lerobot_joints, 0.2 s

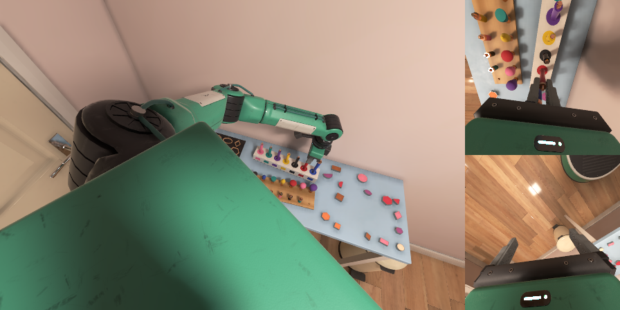R joints -35 104 -5 107 90 -48 21, 409 -560 254, 0 0 -100, 0 100 0, 110. L joints 53 30 -76 71 61 -76 -21, 639 210 122, -1 1 -100, 89 46 0, 14. Torso joints 865. Base. Head 52 57. Camera 98 53 863, 33 43 -84, 79 -62 0
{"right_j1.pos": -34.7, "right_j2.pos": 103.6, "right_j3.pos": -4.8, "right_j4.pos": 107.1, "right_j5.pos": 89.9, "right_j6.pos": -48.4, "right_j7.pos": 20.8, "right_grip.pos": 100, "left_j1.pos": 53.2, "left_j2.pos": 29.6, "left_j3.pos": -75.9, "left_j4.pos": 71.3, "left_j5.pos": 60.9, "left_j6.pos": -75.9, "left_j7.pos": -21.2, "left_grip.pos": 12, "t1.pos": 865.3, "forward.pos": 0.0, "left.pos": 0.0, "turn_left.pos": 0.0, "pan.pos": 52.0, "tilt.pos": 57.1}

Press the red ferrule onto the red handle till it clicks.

{"right_j1.pos": -35.2, "right_j2.pos": 103.6, "right_j3.pos": -4.3, "right_j4.pos": 107.0, "right_j5.pos": 90.0, "right_j6.pos": -48.4, "right_j7.pos": 20.8, "right_grip.pos": 100, "left_j1.pos": 52.9, "left_j2.pos": 29.2, "left_j3.pos": -76.0, "left_j4.pos": 70.4, "left_j5.pos": 60.7, "left_j6.pos": -75.3, "left_j7.pos": -21.5, "left_grip.pos": 0, "t1.pos": 865.2, "forward.pos": 0.0, "left.pos": 0.0, "turn_left.pos": 0.0, "pan.pos": 52.0, "tilt.pos": 57.1}
